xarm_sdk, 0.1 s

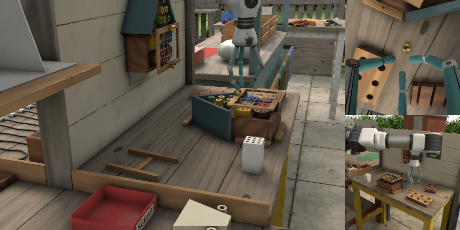R 364 -485 937, -1 0 -100, 83 -56 -1, 32, tips 0 -23 199, 19 11 199, -19 11 199. Base. Camera 738 820 1310, -9 -94 -34, -99 10 -2
arm.set_servo_cartesian([364.2, -484.9, 937.0, -179.7, 0.3, 55.8])
arm.set_gripper_position(155)
arm.move_thumb(0.0, -22.8, 199.4)
arm.move_index(19.1, 11.3, 199.1)
arm.move_middle(-19.2, 10.8, 199.2)
base.move(0.0, 0.0, 0.0)

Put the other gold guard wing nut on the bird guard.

arm.set_servo_cartesian([361.9, -488.8, 893.5, -180.1, 0.6, 59.6])
arm.move_thumb(0.0, -23.0, 199.5)
arm.move_index(18.9, 11.1, 199.0)
arm.move_middle(-18.6, 10.7, 199.5)
base.move(0.0, 0.1, 0.0)
